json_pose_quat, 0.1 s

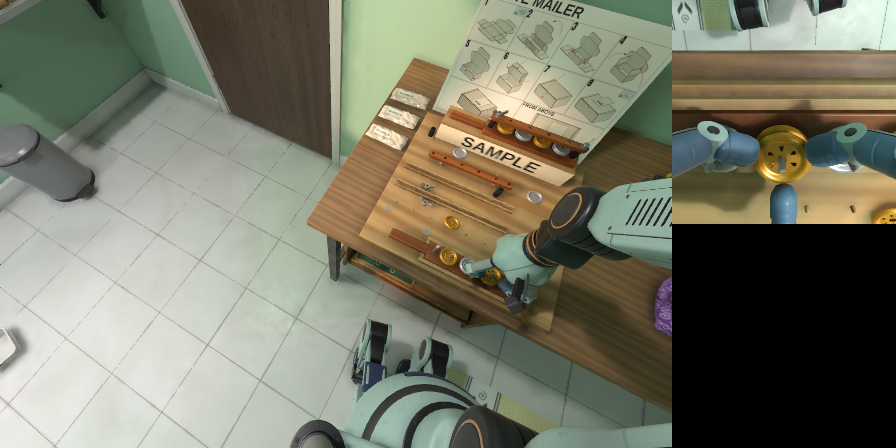R 261 -38 59, -1 0 -100, 67 74 -1, 32, tips 0 -26 132, 21 11 132, -20 12 132. Base. Camera 37 228 615, 39 12 -91, 29 -96 0
{"arm": {"position": [0.261, -0.038, 0.059], "rotation": [0.004, -0.358, -0.934, 0.003], "gripper": 0.032, "thumb": [0.000, -0.026, 0.132], "index": [0.021, 0.011, 0.132], "middle": [-0.020, 0.012, 0.132]}, "base": [0.000, 0.000, 0.000]}

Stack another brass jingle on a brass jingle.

{"arm": {"position": [0.261, -0.038, 0.055], "gripper": 0.030, "index": [0.019, 0.011, 0.132], "middle": [-0.019, 0.011, 0.132]}, "base": [0.000, 0.000, 0.001]}
